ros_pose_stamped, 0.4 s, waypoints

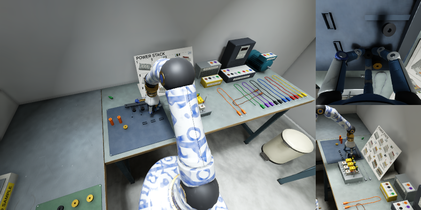R 548 61 17, 0 1 -100, 91 -41 0, 19, tips 0 -17 147, 15 9 147, -16 9 147. Base. Camera 16 135 690, 64 -13 -76, -20 -98 0
pose: {position: {x: 0.5484, y: 0.0605, z: 0.0165}, orientation: {x: -0.841, y: -0.541, z: -0.003, w: 0.002}}
gripper: {position: 0.0195}
thumb: {thumb_x: 0.0000, thumb_y: -0.0174, thumb_z: 0.1470}
index: {index_x: 0.0151, index_y: 0.0088, index_z: 0.1475}
middle: {middle_x: -0.0158, middle_y: 0.0094, middle_z: 0.1469}
base: {forward: 0.0000, left: 0.0000, turn_left: 0.000}

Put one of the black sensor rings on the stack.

pose: {position: {x: 0.5486, y: 0.0606, z: 0.0248}, orientation: {x: -0.840, y: -0.543, z: -0.003, w: 0.002}}
gripper: {position: 0.0030}
thumb: {thumb_x: 0.0000, thumb_y: -0.0092, thumb_z: 0.1424}
index: {index_x: 0.0034, index_y: 0.0015, index_z: 0.1411}
middle: {middle_x: -0.0042, middle_y: 0.0019, middle_z: 0.1405}
base: {forward: -0.0001, left: 0.0000, turn_left: 0.000}
